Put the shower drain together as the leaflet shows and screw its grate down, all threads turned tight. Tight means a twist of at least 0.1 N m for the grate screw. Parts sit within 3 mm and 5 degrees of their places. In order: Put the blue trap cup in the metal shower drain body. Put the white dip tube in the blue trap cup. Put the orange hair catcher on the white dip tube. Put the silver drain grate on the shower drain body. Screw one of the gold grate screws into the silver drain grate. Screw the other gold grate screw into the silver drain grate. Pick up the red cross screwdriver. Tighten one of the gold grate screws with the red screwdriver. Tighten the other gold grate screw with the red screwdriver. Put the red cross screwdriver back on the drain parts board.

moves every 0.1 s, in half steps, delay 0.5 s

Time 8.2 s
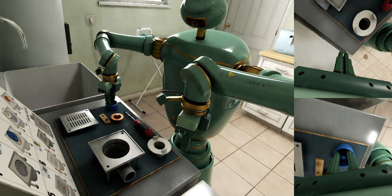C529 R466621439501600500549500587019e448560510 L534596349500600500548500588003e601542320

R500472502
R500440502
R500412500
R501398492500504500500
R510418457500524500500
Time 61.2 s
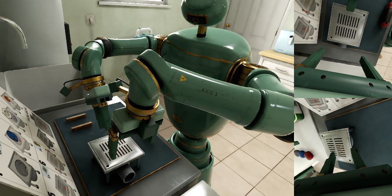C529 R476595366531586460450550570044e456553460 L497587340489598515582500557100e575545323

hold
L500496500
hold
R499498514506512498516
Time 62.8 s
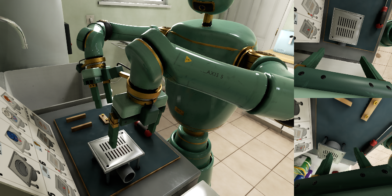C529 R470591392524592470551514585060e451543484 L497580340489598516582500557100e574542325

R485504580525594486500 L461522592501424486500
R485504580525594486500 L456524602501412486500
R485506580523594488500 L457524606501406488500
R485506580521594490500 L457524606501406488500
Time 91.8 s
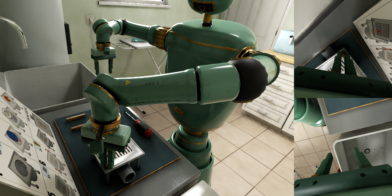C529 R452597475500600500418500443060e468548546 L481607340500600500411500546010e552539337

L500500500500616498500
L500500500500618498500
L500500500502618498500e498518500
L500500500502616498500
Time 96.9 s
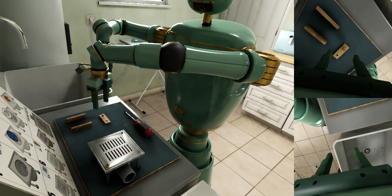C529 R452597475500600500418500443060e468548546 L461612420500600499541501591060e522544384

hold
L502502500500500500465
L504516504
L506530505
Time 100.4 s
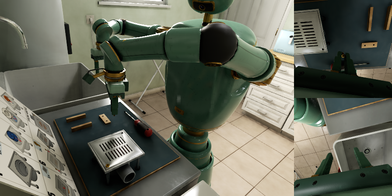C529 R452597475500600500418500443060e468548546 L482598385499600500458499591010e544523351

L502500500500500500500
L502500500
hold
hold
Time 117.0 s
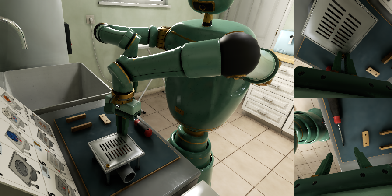C529 R487597427500600500418500443060e450548489 L487607375500600499429501570010e548530342

L500502498500618498500
L502502498500618500500
L500504498500618500500
L500504498500618498500
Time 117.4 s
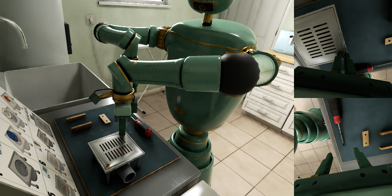C529 R487597427500600500418500443060e450548489 L487607375500600500509500600010e549538339

L500504498500618498500
L500504498500618498500
L500504498500618500500
L500504498500618500500
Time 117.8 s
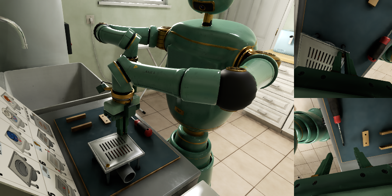C529 R487597427500600500418500443060e450548489 L487607375500600500582500557010e550546338

L500504498500618498500
L500504498498618498500
L500504498500618500500
L500504498500620500500
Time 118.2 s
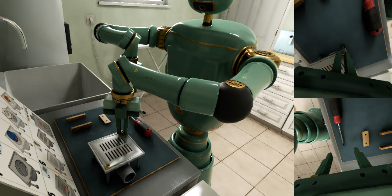C529 R487597427500600500418500443060e450548489 L487607375501600500596500473010e550553338

L500504498500620498500
L500504498500618498500
L500504498500608498500
L500504498500568500500
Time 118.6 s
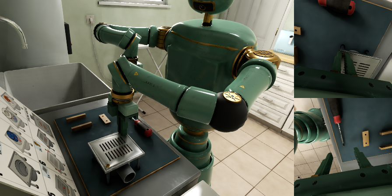C529 R487597427500600500418500443060e450548489 L487607375500600500541500409010e550560339

hold
hold
L502504498500502500500
hold
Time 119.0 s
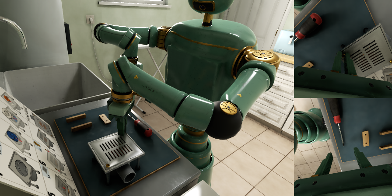C529 R487597427500600500418500443060e450548489 L487607375500600500456500410010e550567341

hold
L500504498498500500510
L500504498498500500509
hold
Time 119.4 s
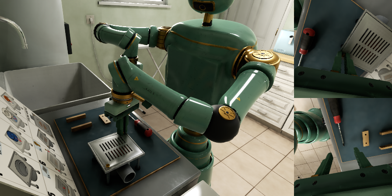C529 R487597427500600500418500443060e450548489 L487607375500600500440500420010e550568341

hold
L502504500500494500500
L502504500500462500500
L502502500500426500500
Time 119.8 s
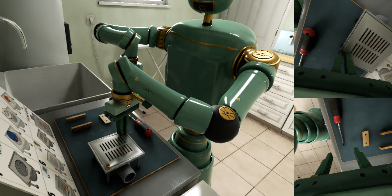C529 R487597427500600500418500443060e450548489 L487607375500600500439500420019e550568341

L500500500500402500500
L498500500498392502500e499472492
L498498500498390502500
L500498500500390502500
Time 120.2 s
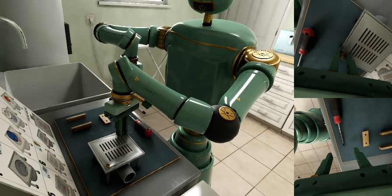C529 R487597427500600500418500442060e450548489 L487607375500600500444500417019e550567340

R500498500 L500500500500390502500
L502498500500390502500
L500498500500388502500
L500498500500390502500
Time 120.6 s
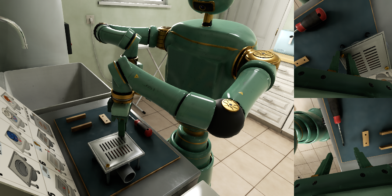C529 R487597427500600500418500443060e450548489 L487607375500600500513500401019e550560339

L500498502500390502500
L500498502500390502500
L502498500500390502500
L502498500500390500500
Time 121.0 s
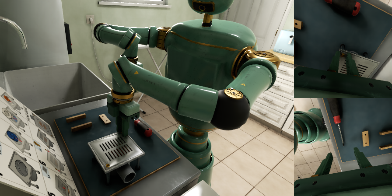C529 R487597427500600500418500443060e450548489 L487607375500600500582500443019e550553338

L502498500500388500500
L500498502500390502500
L500498502500390502500
L500498502500390502500
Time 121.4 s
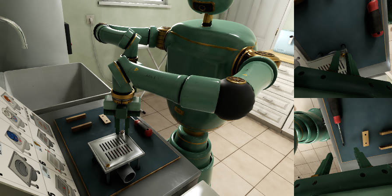C529 R487597427500600500418500443060e450548489 L487607375500600500597500522019e550546338

L500498500500390502500
L502498500500390502500
L502498502500390502500
L500498502500390502500
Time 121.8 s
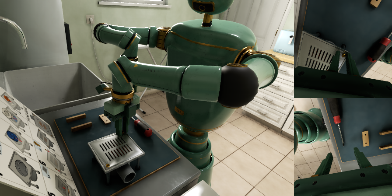C529 R487597427500600500418500443060e450548489 L487607375500600500549500587019e549538339

L500498500502388502500
L502498500502390502500
L502500502500390500500
L500502502500392500500
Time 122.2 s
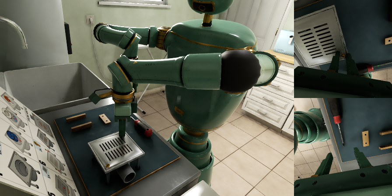C529 R487597427500600500418500443060e450548489 L487607375500600499468500595019e549531342

L500502502500398502500
L502500500500410502500
L502502500500446500500
L500502500500480500481
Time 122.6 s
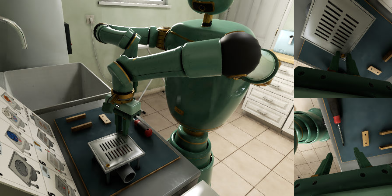C529 R487597427500600500418500443060e450548489 L487607375500600500409500540019e548524346

hold
hold
hold
L500502500500510500500
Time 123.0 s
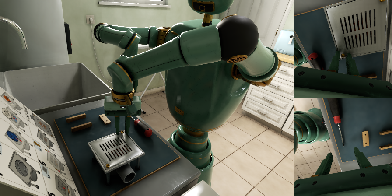C529 R487597427500600500418500442060e450548489 L487607375500600500404500471019e547518350

L500502500500550500500
L500502500500592500500e504526480
L500502500500614500500
L500502500500618498500
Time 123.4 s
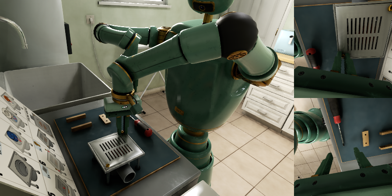C529 R487597427500600500418500442060e450548489 L487607375500600500406500467010e547518350

L500502500500620498500
L500502500500620498500
L500502500500618500500
L500502500500618500500
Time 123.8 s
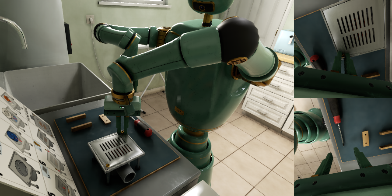C529 R487597427500600500418500443060e450548489 L487607375500600500401500512010e548523346

L500502500500618498500
L500502498500620498500
L500504498500620498500
L500504498500618498500
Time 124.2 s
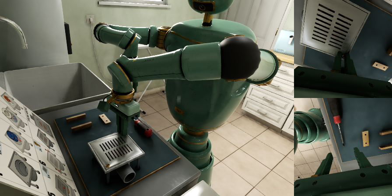C529 R487597427500600500418500443060e450548489 L487607375500600500446500584010e549531342

L500504498500618498500
L500504498500618500500
L500504498500620500500
L500504496500618500500
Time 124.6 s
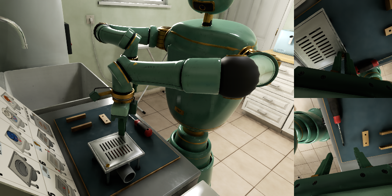C529 R487597427500600500418500443060e450548489 L487607375500600500531500595010e549540339

L500504496500618498500
L500504496498618498500
L500504496498620500500
L500504498500620500500
